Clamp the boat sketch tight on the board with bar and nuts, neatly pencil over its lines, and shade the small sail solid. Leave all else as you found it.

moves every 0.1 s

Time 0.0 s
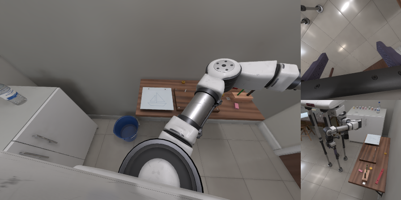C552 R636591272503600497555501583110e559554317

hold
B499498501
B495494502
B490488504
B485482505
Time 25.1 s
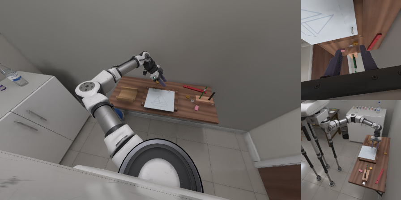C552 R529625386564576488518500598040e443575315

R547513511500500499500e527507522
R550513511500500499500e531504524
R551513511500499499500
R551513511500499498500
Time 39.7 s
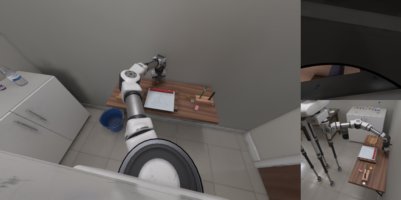C552 R515654421497599512598500520027e477577335

R500495500
R500489500
R500478500
R500471499500499500500
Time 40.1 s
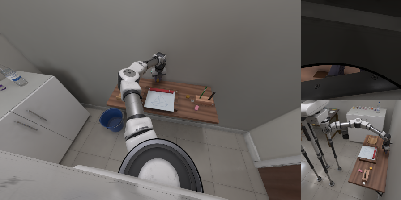C552 R515648420497599512598500520027e476575334

R498470496500497500500e493481497
R496473491500495500500e489478495
R493480484500491500500
R491487477499487500500
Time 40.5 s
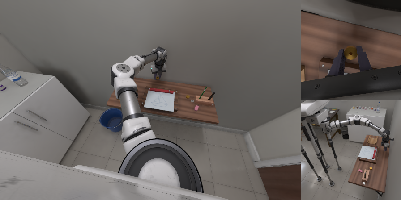C552 R513639416496599512596500529027e472567332

R488494472499483500500
R487497469500481500500
R487498468500481500500e474485484
R488498468500481500500e477484484
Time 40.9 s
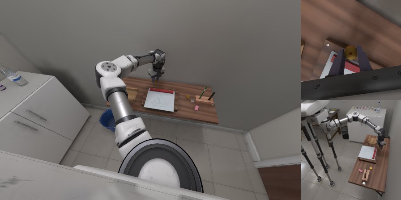C552 R508637403493599511585500553027e461562327

R489498471499483500500e481487486
R490498475499485500500e484491488
R493498483499489500500e489494491
R496499489500493500500e493496494
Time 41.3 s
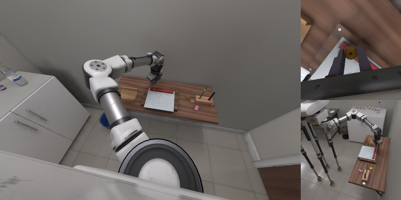C552 R505637394491599509573500568027e454558322

Re497497497
R499500499
R500500500
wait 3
R501501499
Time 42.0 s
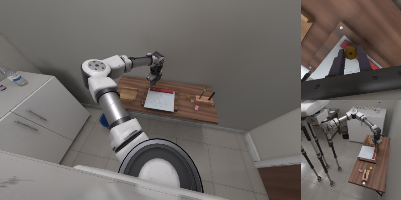C552 R504637394491599509572500569027e454557321

R502502498
R503503497
R503504496
R503505496
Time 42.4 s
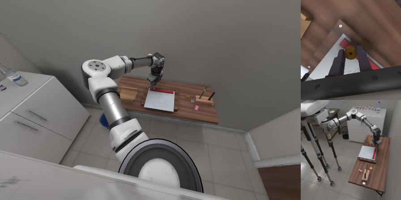C552 R506638392491599509572500569027e453557321

R503506497
R502506498
R502507499
R501507499
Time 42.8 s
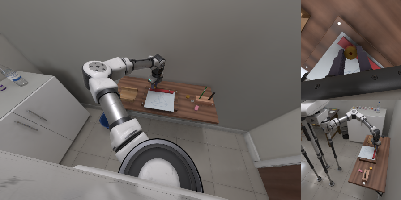C552 R506640392491599509572500569027e454559321

R500507499
R499507500
R500505500
R500503500
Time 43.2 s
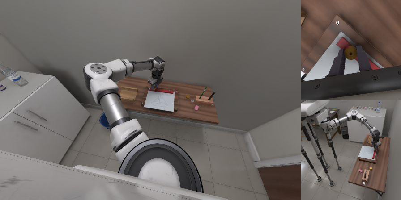C552 R507643391491599509572500569026e454560322

R499501500500500500500
hold
hold
R499502500500500500511
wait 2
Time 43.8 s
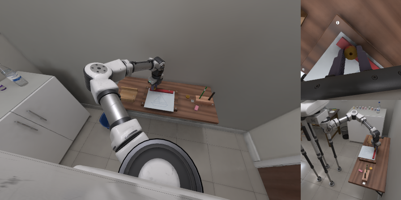C552 R506643391491599509572500569033e453561322

hold
R501499500500495499500
R501499500500487498500e501498500
R500499500500474496500
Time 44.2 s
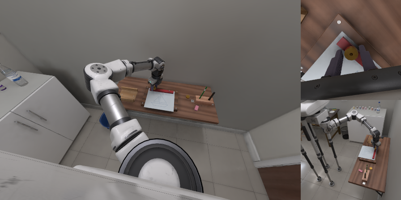C552 R507643391492599508567499574037e453560322

R500499500499461494500e500500500
R500499500498452494500
R501500499498449494500e501500501
R501500499498455495500
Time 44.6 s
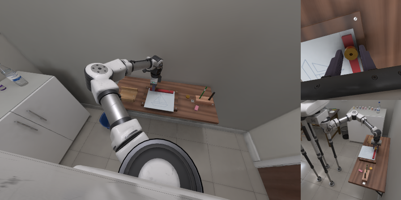C552 R507643391497600503511498599037e454561322

R500500500498465497500
R500500500498478498500
hold
hold
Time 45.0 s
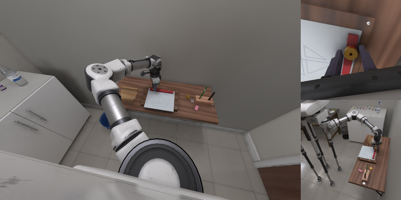C552 R507643391500600500476500597037e454562322

hold
R500500500500500500463
hold
hold
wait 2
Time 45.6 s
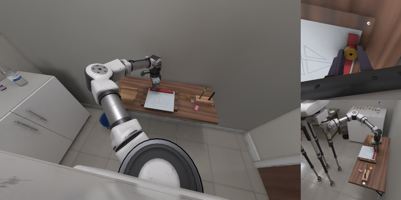C552 R507643391500600500476500597028e454562322

hold
R500500500500506500500e501497500
R500500500500516500500
R500500500500530500500
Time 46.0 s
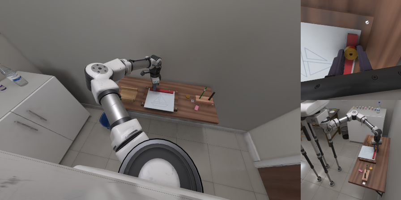C552 R507643391500600500486500599028e454561322

R500500500500544500500e498504499
R500500500500553500500
R500500500500556500500
R500500500500556500500e497506499
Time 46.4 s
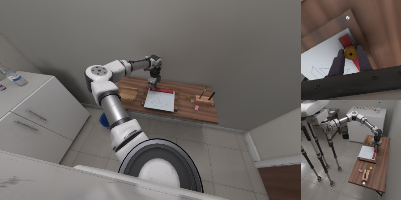C552 R507643391499600500551500586028e453564322

R500500500500556500500
R500500499500556500500e499503500
R500500499499557500500
R500500499499557500500e498506499
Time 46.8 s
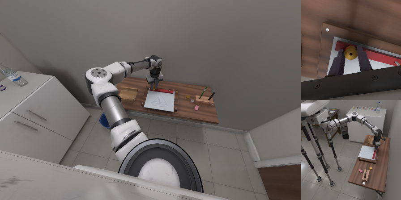C552 R507643391499600500597501524028e452566322

R499500499499557500500e498505499
R499500499499556500500
R499500499499556500500e499505500
R499500499499556500500
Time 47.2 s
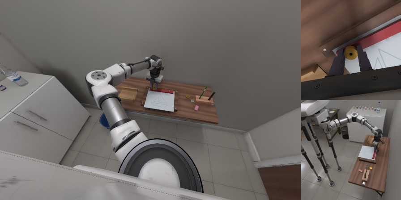C552 R507643391499600500585501448028e452569322

R499500499500557500500e499503500
R499500499500557500500
R499500499499557500500e500502500
R499500500499556500500
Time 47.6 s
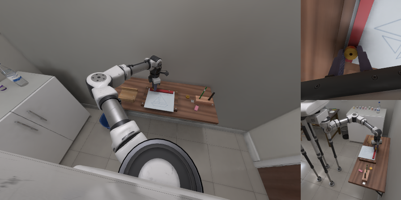C552 R507644391500600500532501405028e451571322

R498500500499556500500e500503500
R498500500500556500500
R498500500500557500500e500500500
R499500500500557500500
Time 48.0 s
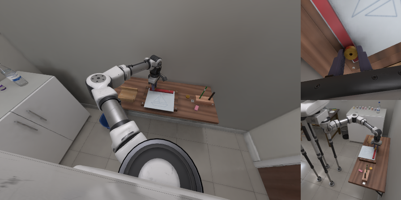C552 R507643391500600500446500416027e451571321

R499500500500556500500e500500500
R499500500500556500500
R499500500500556500500e500503501
R499500501500556500500
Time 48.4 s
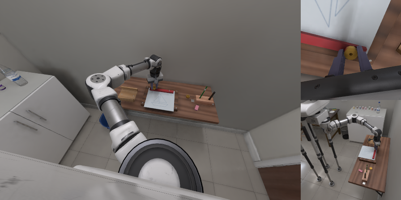C552 R507643391500600500402500479027e451572321

R499500501500557500500e500501500
R499500501500551500500
R499500501500539500500
R500500501500525500500
